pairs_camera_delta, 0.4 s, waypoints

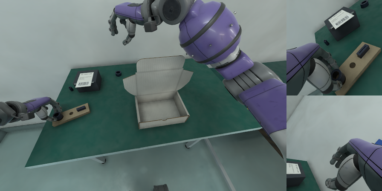R -87 -220 386, -42 29 86, -72 -69 -12, 35, tips 15 22 124, 24 72 125, 6 72 125, -10 41 66. L -393 87 465, 2 63 78, 15 77 -62, 24, tips 15 -27 124, 24 -67 125, 6 -64 125, -10 -42 56. Base. Camera 457, 0 -64 -77

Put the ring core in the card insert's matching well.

R: position x=+0 y=+0 z=+0 rotation rx=-0.5 ry=+0.5 rz=+0.6 grip=+2 thumb thumb_x=+0 thumb_y=+0 thumb_z=+0 index index_x=+0 index_y=+0 index_z=+0 middle middle_x=+0 middle_y=+1 middle_z=+0 ring ring_x=+0 ring_y=+0 ring_z=-1 | L: position x=+0 y=+1 z=+1 rotation rx=+0.0 ry=-0.1 rz=+0.1 grip=-15 thumb thumb_x=+2 thumb_y=-13 thumb_z=-3 index index_x=-1 index_y=+8 index_z=-2 middle middle_x=+0 middle_y=+6 middle_z=-2 ring ring_x=+0 ring_y=+0 ring_z=+0 | base forward=+0 left=+0 turn_left=+0.0
